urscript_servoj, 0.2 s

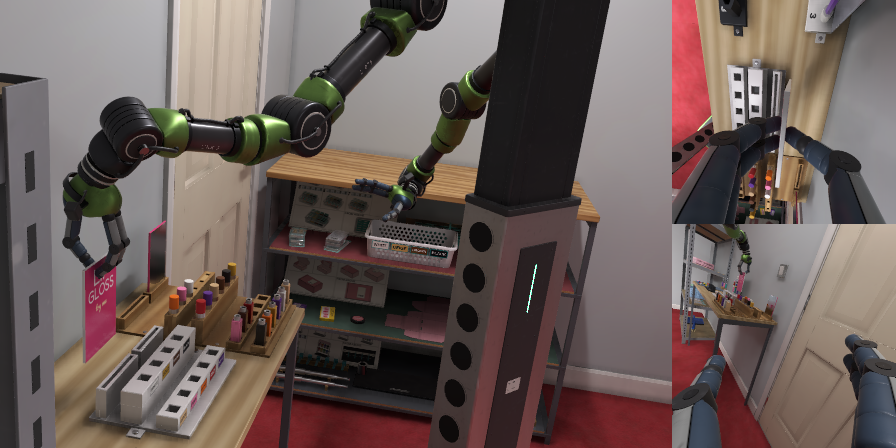R joints 11 40 2 40 -107 -84, 468 -90 114, -3 100 1, 90 2 43, 126, tips 0 -75 146, 12 74 147, -12 74 147. L joints 100 45 55 30 -80 123, 16 885 237, -4 -6 -100, 73 68 -7, 0, tips 0 8 144, 12 -9 146, -12 -9 146. Torso joints 800. Base. Camera -1071 1295 705, 74 -60 -31, -61 -79 10
servoj([0.1994, 0.6947, 0.0306, 0.7009, -1.8702, -1.4701]) # right
rq_move(0) # right
set_thumb([0.000, -0.075, 0.146]) # right
set_index([0.012, 0.074, 0.147]) # right
set_middle([-0.012, 0.074, 0.147]) # right
servoj([1.7407, 0.7846, 0.9521, 0.5302, -1.3897, 2.1546]) # left
rq_move(255) # left
set_thumb([0.000, 0.008, 0.144]) # left
set_index([0.012, -0.009, 0.146]) # left
set_middle([-0.012, -0.009, 0.146]) # left
set_torso([0.800])
set_base([0.000, 0.000, 0.0000])

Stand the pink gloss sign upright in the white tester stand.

servoj([0.2000, 0.6912, 0.0382, 0.7014, -1.8738, -1.4672]) # right
servoj([1.7452, 0.7901, 0.9094, 0.5339, -1.3548, 2.1278]) # left
set_thumb([0.000, -0.006, 0.137]) # left
set_index([0.012, 0.003, 0.141]) # left
set_middle([-0.012, 0.003, 0.141]) # left
set_base([0.000, 0.000, -0.0001])
